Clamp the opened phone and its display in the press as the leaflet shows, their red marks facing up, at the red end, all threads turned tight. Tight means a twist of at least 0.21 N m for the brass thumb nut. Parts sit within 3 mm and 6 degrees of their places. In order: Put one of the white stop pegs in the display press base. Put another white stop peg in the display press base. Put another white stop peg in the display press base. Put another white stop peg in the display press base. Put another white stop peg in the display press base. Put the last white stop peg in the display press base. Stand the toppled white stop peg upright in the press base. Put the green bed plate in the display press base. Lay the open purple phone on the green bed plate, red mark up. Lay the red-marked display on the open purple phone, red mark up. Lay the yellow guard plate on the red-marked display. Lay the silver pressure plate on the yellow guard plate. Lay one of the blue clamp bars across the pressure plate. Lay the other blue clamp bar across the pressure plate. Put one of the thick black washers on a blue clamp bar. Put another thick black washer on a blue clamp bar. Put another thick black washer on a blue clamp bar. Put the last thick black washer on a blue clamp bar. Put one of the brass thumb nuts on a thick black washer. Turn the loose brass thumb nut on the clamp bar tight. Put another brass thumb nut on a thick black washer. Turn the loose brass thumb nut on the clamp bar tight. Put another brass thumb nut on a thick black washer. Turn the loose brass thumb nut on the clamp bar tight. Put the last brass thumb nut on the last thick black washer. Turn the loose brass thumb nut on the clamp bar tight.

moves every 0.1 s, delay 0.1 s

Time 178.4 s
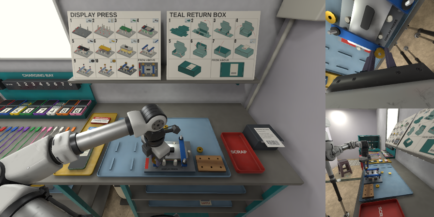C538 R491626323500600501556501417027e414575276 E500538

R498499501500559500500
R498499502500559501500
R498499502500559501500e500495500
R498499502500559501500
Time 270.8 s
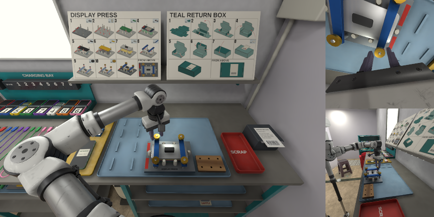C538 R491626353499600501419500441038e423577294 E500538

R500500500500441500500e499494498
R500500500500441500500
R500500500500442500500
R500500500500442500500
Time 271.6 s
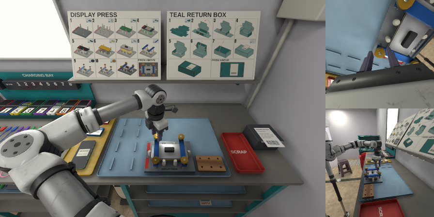C538 R490626353499600501566501425038e423570293 E500538

R500500500500442500500
R500500499500441500500e501490498
R500500500500441500500
R500500500500442500500
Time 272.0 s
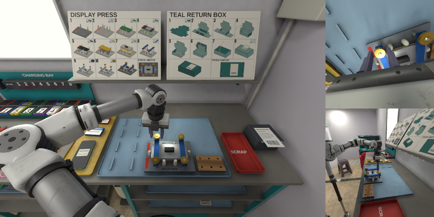C538 R490626353499600500600501499038e423565293 E500538

R500500500500442500500
R500500500500442500500e502488498
R500500500500442500500
R500500500500442500500
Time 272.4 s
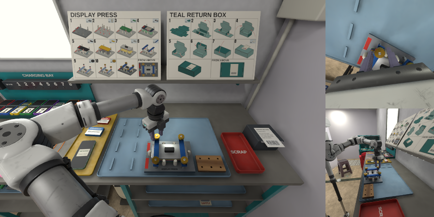C538 R490626353500600500568500574038e424560292 E500538

R500500500500442500500
R500500500500441500500e505484497
R500500500500445500480
R500500500500463500500
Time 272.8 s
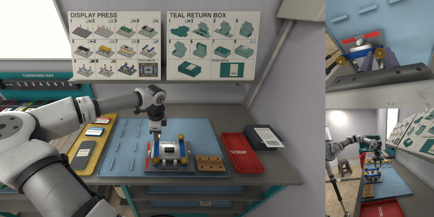C538 R490626353500600501491499600038e426554291 E500538

R500499500500483500500
R500500500500495500500
hold
hold
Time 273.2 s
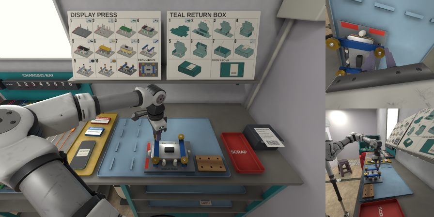C538 R490626353500600501457499591027e427550290 E500538

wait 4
R499501500
hold
hold
R499502500500523500500e497510502
R499502500500547500500
R499502500500558500500
R499502500500559500500
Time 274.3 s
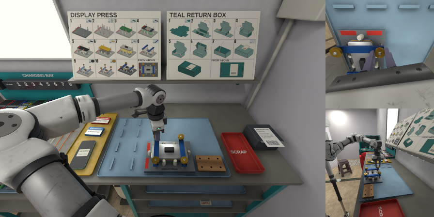C538 R490626353500600501487499599027e426554291 E500538

R499502500500559500500
R499502500500559500500
R499502500500559500500
R499502500500560500500
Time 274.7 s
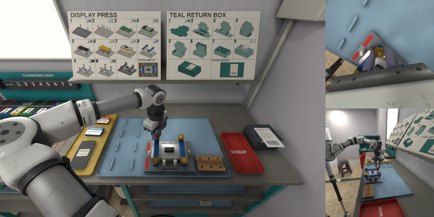C538 R490626353500600500565500576027e424560292 E500538

R499502501500560500500
R499502501500559500500
R499502501500559500500
R499502501500560500500
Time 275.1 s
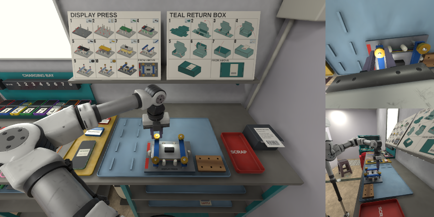C538 R490626353500600500600500502027e423565293 E500538

R499502501500560500500
R499502501500559500500
R499502501500559500500
R499501501500559500500
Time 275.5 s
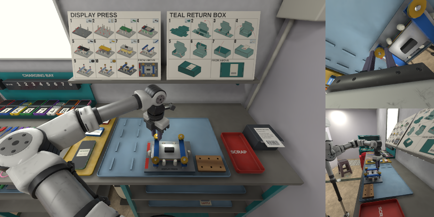C538 R490626353499600500568501427027e423569293 E500538

R499501501500560500500
R499501501500560500500
R499501501500559500500
R499501501500559500500
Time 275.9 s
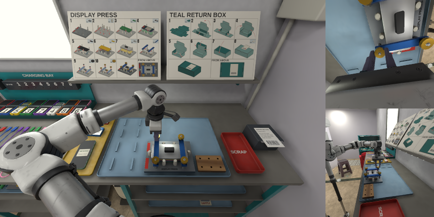C538 R490626353499600501491501400027e422573294 E500538

R499501501500559500500
R499501501500560500500
R499501501500560500500
R499501501500559500500
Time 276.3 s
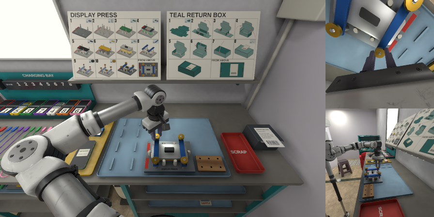C538 R490627353500600501420500440027e422577294 E500538

R499501501500559501500
R499501501500556501511
R499501501500538500500
R499501501500518500500
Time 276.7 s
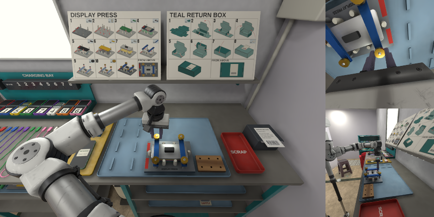C538 R490627353500600500402500519027e422579295 E500538

R499501501500504500500
R500500500500495501500
R501500499500476500500e500500500
R500500499501458500500
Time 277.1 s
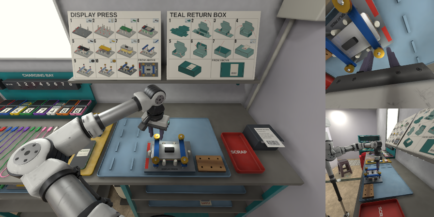C538 R490627353499600500405499530038e423580295 E500538

R500500500501448500500
R500500500500447500500
R501500500500447500500e500496500
R500500500500446500500
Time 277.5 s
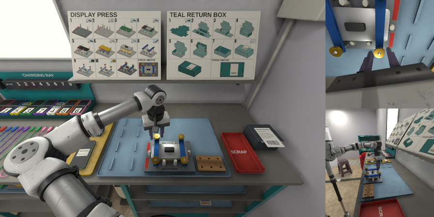C538 R490627353499600501406500465038e422577294 E500538

R500500500500446500500
R500500500500446499500
R500500500500447500500
R500500500500447500500e500494499
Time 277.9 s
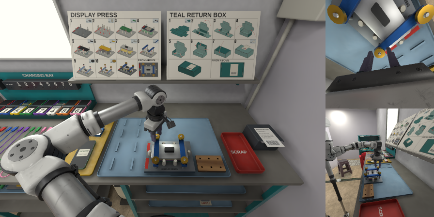C538 R490627353499600501457500410038e422575294 E500538

R500500500500447500500
R500500500500446500500
R500500500500446500500
R500500500501446500500e500493498
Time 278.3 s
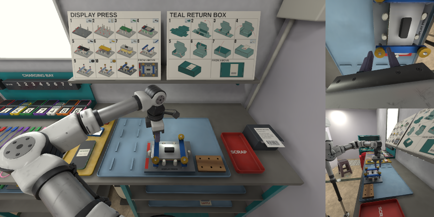C538 R490627353499600500532500405038e423572294 E500538

R500500500501447500500
R500500500500450500480
R500500500500466500500
R500500500500484500500
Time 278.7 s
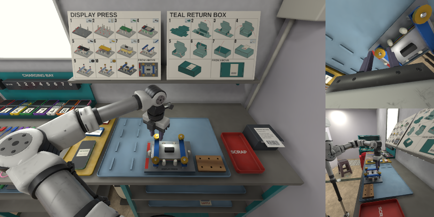C538 R490627353499600501588501452038e423569293 E500538

R500500500500495500500
hold
hold
hold
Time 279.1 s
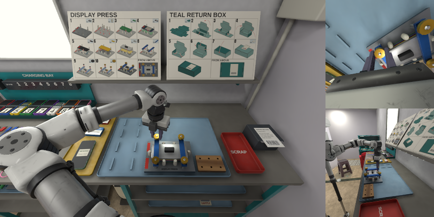C538 R490627353499600500594501466027e423568293 E500538

hold
R499500500500519500500
R499500500500538500500
R499500501500547500500
R500500501500547500500
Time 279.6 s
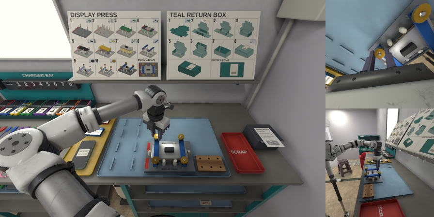C538 R490627353499600501578501437027e423569293 E500538

R500500501500547500500
R499500500500548500500
R499500500500548500500
R499500501500548500500
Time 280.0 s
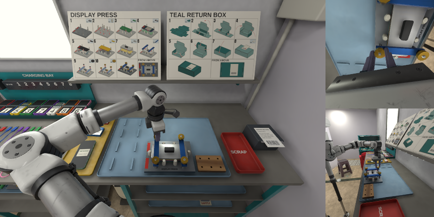C538 R490627353499600501521501402027e423572293 E500538

R499500501500548500500
R499500501500546500500
R499500501500536500500
R499500501500526500500
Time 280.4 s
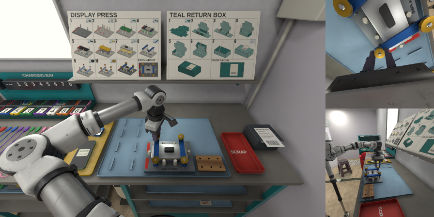C538 R490627353500600501457501410027e422575294 E500538

R499500501500520500500
R499500501500519500500
R499500501500519500500
R499500501500519500500
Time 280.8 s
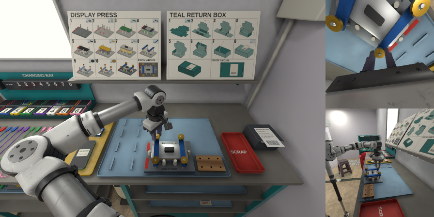C538 R490627353500600501433500426027e422576294 E500538

R499500501500519500500
R499500501500519501500
R499500501500519501500
R499500501500519500500
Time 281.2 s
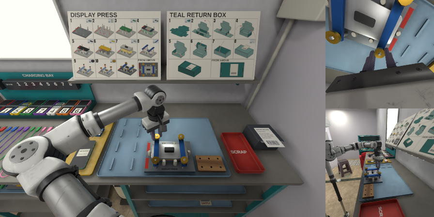C538 R490627353500600501416500446027e422577294 E500538

R499500501500519500500
R499500501500519501500
R499500501500519501500
R499500501500519500500
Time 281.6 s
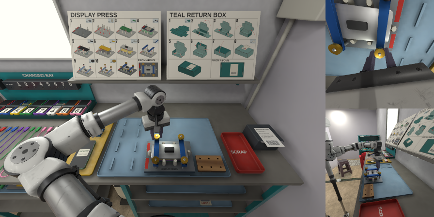C538 R490627353500600500404500470027e422578294 E500538

R499500501500519500500
R500500500500496500500
hold
hold
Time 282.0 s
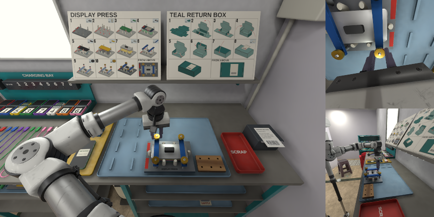C538 R491627353500600500403500478027e422578294 E500538

hold
hold
R500500500500506500500
R500500500500511500500
R500500500500514500500
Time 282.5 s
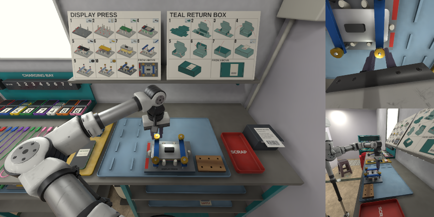C538 R490627353500600500402500479027e422578294 E500538

R500500500500514500500
R500500500500510500500
hold
hold
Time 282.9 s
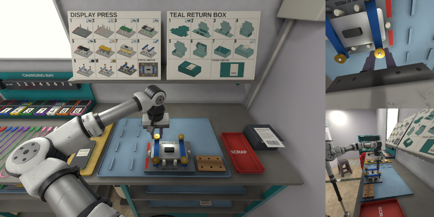C538 R490627353500600500400500495027e422579294 E500538

R500500500500502500511
hold
hold
hold
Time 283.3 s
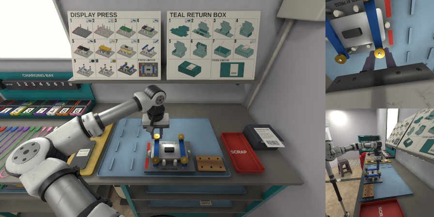C538 R490627353500600500400500496034e422579294 E500538

R500499500
R500492500
R500482499
R500467494
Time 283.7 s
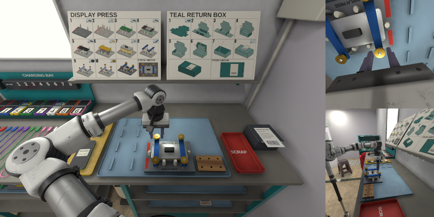C538 R491626353500600500400500497038e423578294 E500538

R499457487e499463489
R499454472e495458478
R499459459500500500522
R499467457
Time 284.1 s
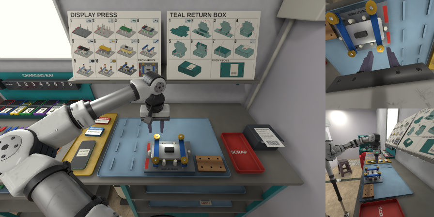C538 R490610347500600501400500497038e422566290 E500538

R499474464
R500482475499500501500
R500489484
R500496492
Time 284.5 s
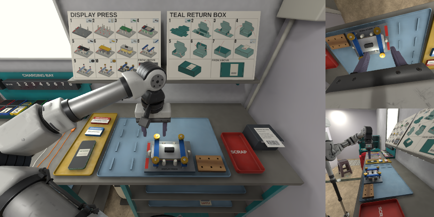C538 R490598332500600501400500497060e419560281 E500538

hold
R500500500
hold
hold
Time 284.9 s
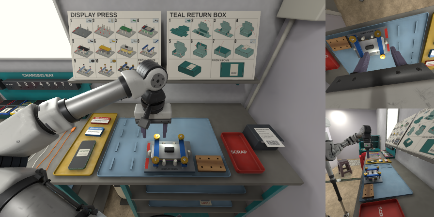C538 R490597330499600500400499497060e419559280 E500538

hold
hold
hold
hold
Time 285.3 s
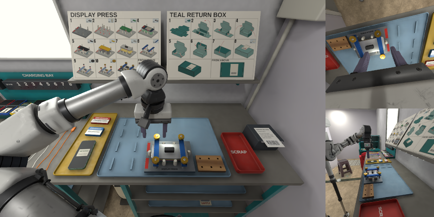C538 R490597330499600500400499497060e419559280 E500538

hold
hold
hold
hold
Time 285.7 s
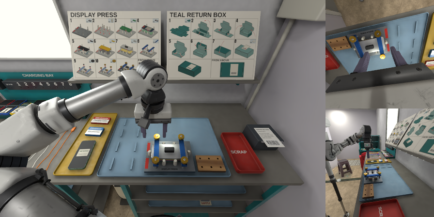C538 R490597330499600500400499497060e419559280 E500538

done
